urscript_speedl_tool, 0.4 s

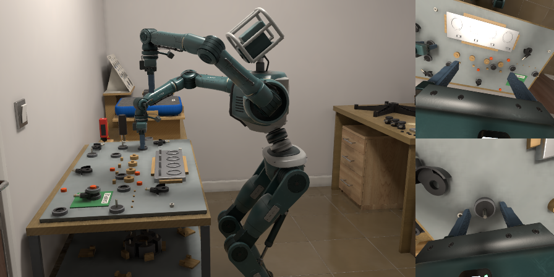R -338 544 2099, -1 100 0, 10 0 -99, 66. L -235 218 1769, 0 100 0, 10 0 -99, 110. Base. Camera 585, 0 24 97, 100 2 0

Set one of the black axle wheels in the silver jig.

speedl(in_tool([0.000, 0.000, 0.019, 0.00, 0.00, 0.00]), a=5) # right
rq_move(103) # right
speedl(in_tool([0.000, 0.000, 0.000, 0.00, 0.00, 0.00]), a=5) # left
rq_move(0) # left
set_base([0.000, 0.000, 0.000])
